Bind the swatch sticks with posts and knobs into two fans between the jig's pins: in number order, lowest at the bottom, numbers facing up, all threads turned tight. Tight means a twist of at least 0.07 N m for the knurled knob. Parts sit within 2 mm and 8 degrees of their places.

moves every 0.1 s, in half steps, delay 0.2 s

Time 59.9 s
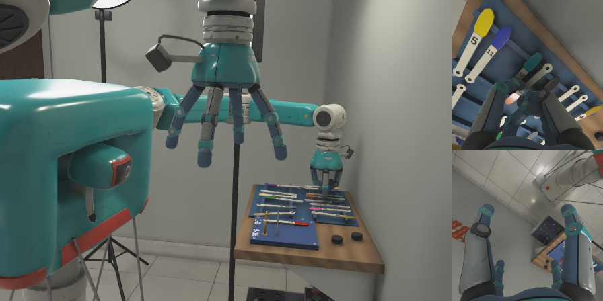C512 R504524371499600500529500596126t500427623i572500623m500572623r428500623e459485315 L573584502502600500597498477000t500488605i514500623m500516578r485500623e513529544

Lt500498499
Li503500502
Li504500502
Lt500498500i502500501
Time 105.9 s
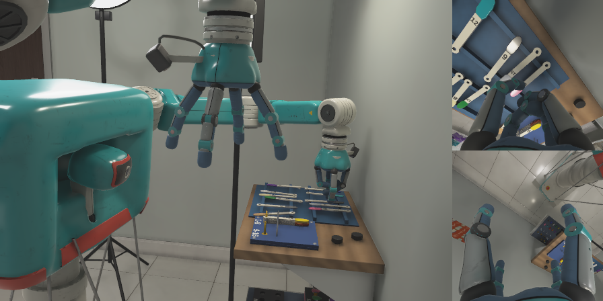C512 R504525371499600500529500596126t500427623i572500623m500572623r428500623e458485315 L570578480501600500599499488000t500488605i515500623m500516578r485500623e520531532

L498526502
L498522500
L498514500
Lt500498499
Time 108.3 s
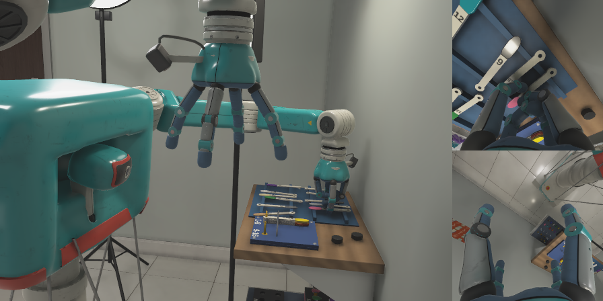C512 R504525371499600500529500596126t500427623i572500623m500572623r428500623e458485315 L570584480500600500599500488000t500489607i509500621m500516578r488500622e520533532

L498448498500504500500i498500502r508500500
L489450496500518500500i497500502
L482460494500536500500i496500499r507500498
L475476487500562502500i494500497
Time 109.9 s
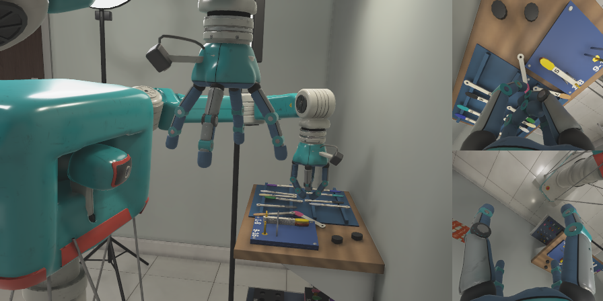C512 R504525371499600500529500596126t500427623i572500623m500572623r428500623e458485315 L552572466501600500450500413000t500488606i510500623m500516578r490500623e521529530

L468498476500596500500
L468498476500596500500
L469498478500592500500
L476496483500572500500
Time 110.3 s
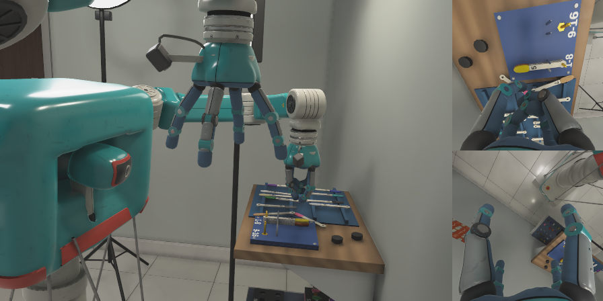C512 R504524371499600500529500596126t500427623i572500623m500572623r428500623e458485315 L545572460500600500405500468000t500488605i510500623m500516578r490500623e522528528

L483496489500546500500
L490496494500524500500t500498499
hold
Lt500498499
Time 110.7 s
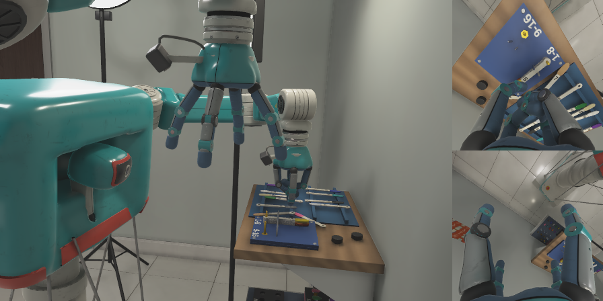C512 R504525371499600500529500596126t500427623i572500623m500572623r428500623e458485315 L541572457500600500401500514000t500488605i510500623m500516578r490500623e523528526

Lt500498499
hold
Lt500497497
Lt500497496
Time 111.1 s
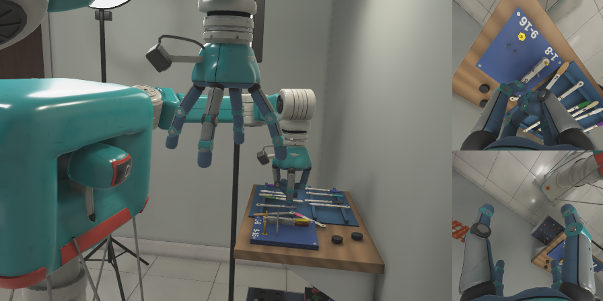C512 R504525371499600500529500596126t500427623i572500623m500572623r428500623e458485315 L541572457500600500401500516000t500488605i510500623m500516578r490500623e523528526

hold
L500498502
L511502502500508500500
L525508503500516500500
L542516505500526500500
L557520508500536500500
L565522508500540500500
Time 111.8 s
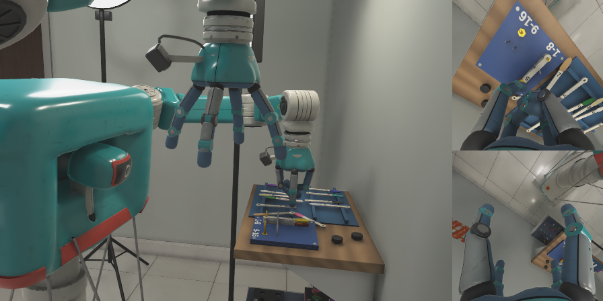C512 R504525371499600500529500596126t500427623i572500623m500572623r428500623e458485315 L545573457500600500403500524000t500488605i510500623m500516578r490500623e523529525

L563522507500538498500t500498499
L550516503502532498500
L533510503502522498500t500498499
L515504503500512498500t500498499
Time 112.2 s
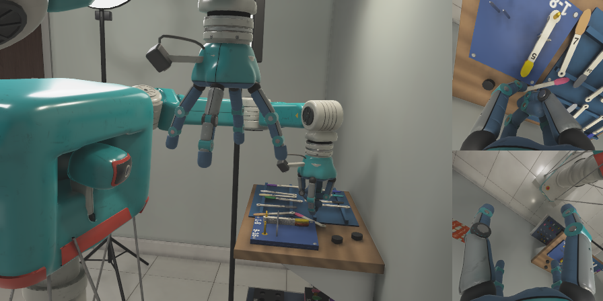C512 R504525371499600500529500596126t500427623i572500623m500572623r428500623e458485315 L559579459500600500413500549000t500488605i510500623m500516578r490500623e524531522

hold
L498496502500500500500t500497497
Lt500497496
hold
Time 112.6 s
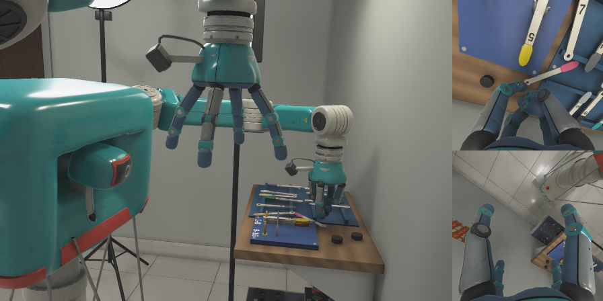C512 R504524371499600500529500596126t500427623i572500623m500572623r428500623e458485315 L562580459500600500417500556000t500489607i510500623m500516578r490500623e525532521

hold
Li506500500r493500500
hold
Li506500500r494500500
hold
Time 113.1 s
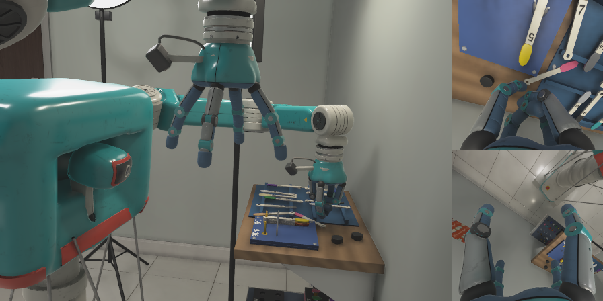C512 R504525371499600500529500596126t500427623i572500623m500572623r428500623e458485315 L562580459500600500417500556000t500488605i513500623m500516578r486500623e525532521

Lt500498499
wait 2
Lt500498499
Lt500498499
Lt500498499
hold
Lt500497497
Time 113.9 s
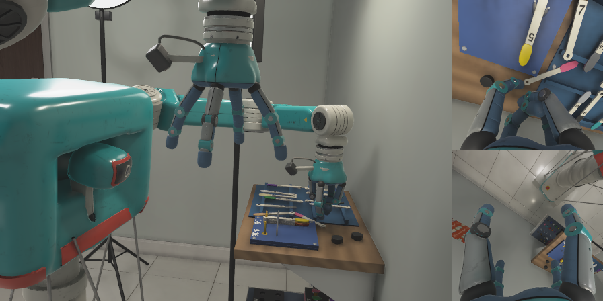C512 R504525371499600500529500596126t500427623i572500623m500572623r428500623e458485315 L562580459500600500417500556000t500488607i516500623m500516578r483500623e525532521

L498498500t500497496
L498504498
L498512498500502500500
L500518500t500497497
L500522500500502500500
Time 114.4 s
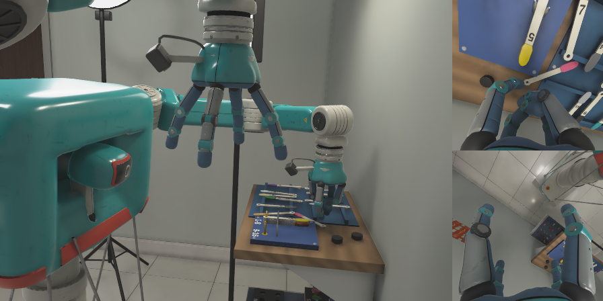C512 R504525371499600500529500596126t500427623i572500623m500572623r428500623e458485315 L562581459500600500417500556000t500488605i516500623m500516578r483500623e525532521

L498518500
L498514500t500498498
L498508500
L498504500t500498499
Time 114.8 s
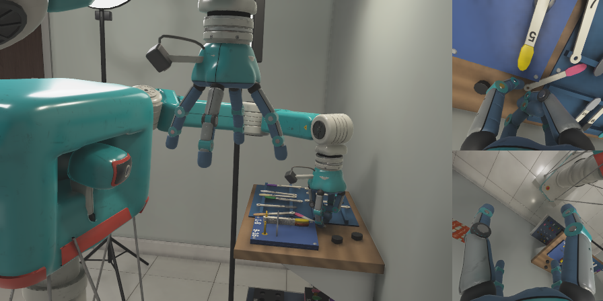C512 R504525371499600500529500596126t500427623i572500623m500572623r428500623e458485315 L562586459500600500418500557000t500488605i516500623m500516578r483500623e525534521

hold
Lt500498499
Lt500498499
Li501500500
Lt500497497
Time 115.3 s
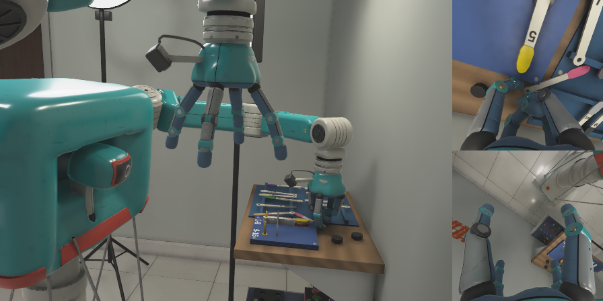C512 R504525371499600500529500596126t500427623i572500623m500572623r428500623e458485315 L562587459500600500418500557000t500488606i516500623m500516578r483500623e524535521

Lt500497496i502500500
L498498500i501500500
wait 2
Li499500500
Li499500501
L500500500
Li499500501
Lt500498499
Li501500500
Lt500498499
Lt500498499i503500500
Li499500500r504500500
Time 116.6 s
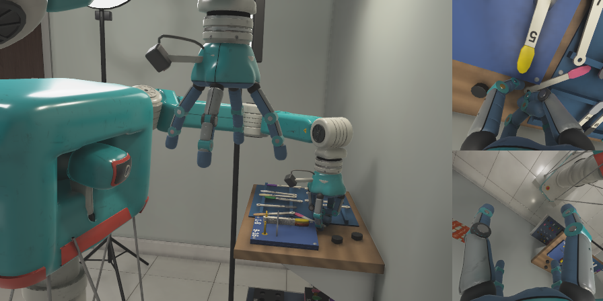C512 R504525371499600500529500596126t500427623i572500623m500572623r428500623e458485315 L562587459500600500418500557000t500488606i516500623m500516578r483500623e524535521

Lt500497497i496500500r507500500
L498500500t500497496i493500501r509500500
Li491500500r509500500
Li492500500
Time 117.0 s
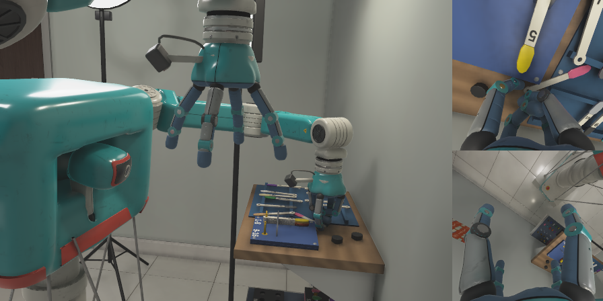C512 R504525371499600500529500596126t500427623i572500623m500572623r428500623e458485315 L562587459500600500418500557000t500488606i514500623m500516578r488500623e524535521

Li494500499r503500499
Li496500497r497500498
Li502500498r491500500
Li509500500r491500500
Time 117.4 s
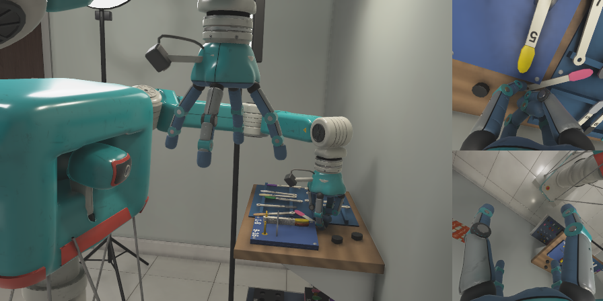C512 R504525371499600500529500596126t500427623i572500623m500572623r428500623e458485315 L562587459500600500418500557000t500488605i510500624m500516578r490500624e524535521

Lt500498499i509500500r491500500
Li509500500r491500500
Li508500500r494500500
Lt500498499i505500501r499500501
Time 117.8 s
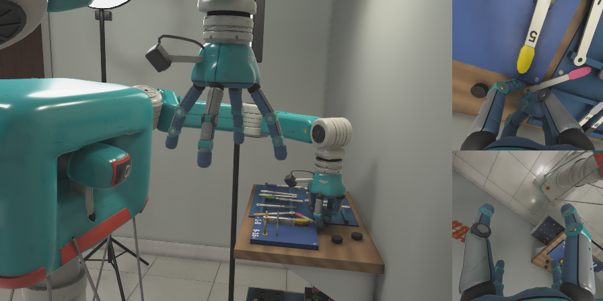C512 R504525371499600500529500596126t500427623i572500623m500572623r428500623e458485315 L562587459500600500418500557000t500488606i516500622m500516578r483500623e524535521

Lt500498499i500500502r506500501
L498496500i491500501r509500501
L498494500t500497497
L498490502t500497496i491500500r509500499
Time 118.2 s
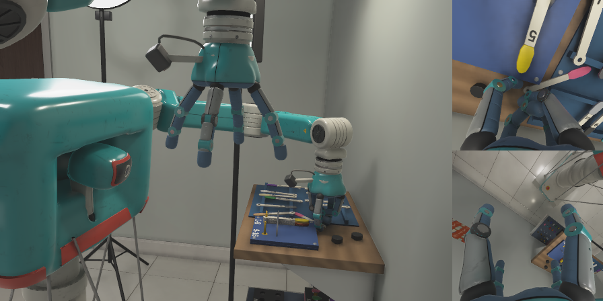C512 R504524371499600500529500596126t500427623i572500623m500572623r428500623e458484315 L562587459500600500418500557000t500489607i518500624m500516578r484500624e524535521

L498484502i492500499r502500500
L498480502i496500499r499500499
L498480502i498500497r496500498
L498482502i504500499r493500499
